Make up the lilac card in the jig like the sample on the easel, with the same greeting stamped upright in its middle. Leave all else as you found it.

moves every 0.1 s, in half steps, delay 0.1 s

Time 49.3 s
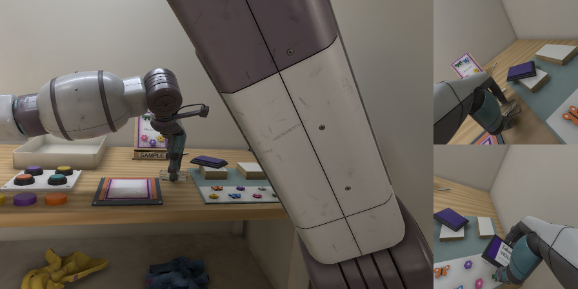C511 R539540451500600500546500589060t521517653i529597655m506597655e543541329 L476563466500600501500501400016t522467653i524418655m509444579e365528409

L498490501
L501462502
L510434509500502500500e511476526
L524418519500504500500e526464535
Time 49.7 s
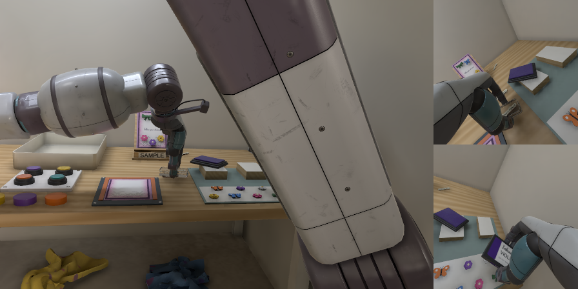C511 R539540452499600500546500589060t521517653i529597655m506597655e543542329 L476559467500600500500500400016t523467653i524417655m509444579e366528409

L548424538500508500500e549458542
L572436559500512500500e571454542
L588460572500514500500e582452538
L589480574500512500500e581456530
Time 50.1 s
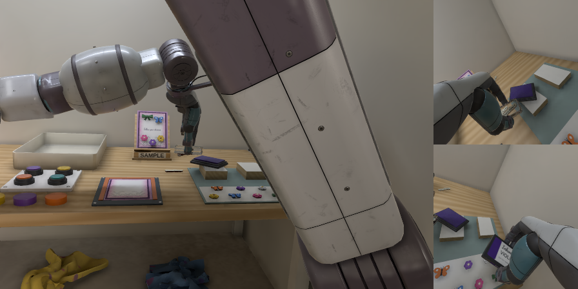C511 R539540451500600500546500589060t521517653i529597655m506597655e543541329 L489544477500600500492500400016t523467653i524417655m509444579e379517419

L572496559500510500500
L551502541501508497500
L525502523
L510500511
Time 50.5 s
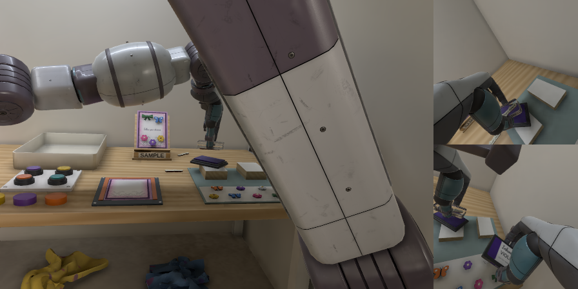C511 R539540452500600500546500589060t521517653i529597655m506597655e543541329 L501544486500600500487500401016t523467653i524417655m509444579e389513422

hold
hold
hold
L498512501500514500500
